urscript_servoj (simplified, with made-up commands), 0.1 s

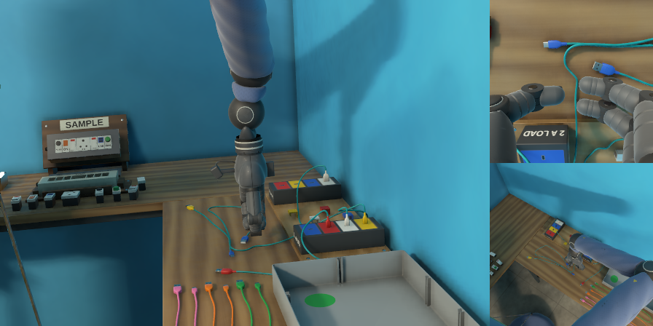R joints 87 31 -120 104 -60 -11 83, 680 -156 41, 1 -1 -100, 23 97 -1, 15, tips 0 -20 159, 15 18 160, -15 18 160. Torso joints 862. Base. Camera 340 -1481 537, 23 94 -24, 97 -25 -6
servoj([1.5162, 0.5479, -2.0994, 1.8097, -1.0421, -0.1881, 1.4566])
rq_move(229)
set_thumb([0.000, -0.020, 0.159])
set_index([0.015, 0.018, 0.160])
set_middle([-0.015, 0.018, 0.160])
set_torso([0.862])
set_base([0.000, 0.000, 0.0000])

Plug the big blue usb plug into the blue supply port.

servoj([1.5278, 0.5473, -2.0694, 1.8256, -1.0785, -0.1768, 1.5540])
rq_move(230)
set_base([0.000, 0.000, 0.0001])
